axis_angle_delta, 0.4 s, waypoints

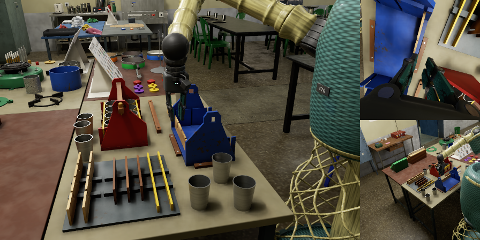R 639 -159 935, 1 -1 -100, 100 0 1, 22. Base. Camera 809 784 1337, -17 -90 -41, -98 20 -1

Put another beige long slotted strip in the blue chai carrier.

position: 12.2 8.5 0.2; rotation: -0.52 0.85 0.06 0.3
base: 0.0 0.0 -0.1
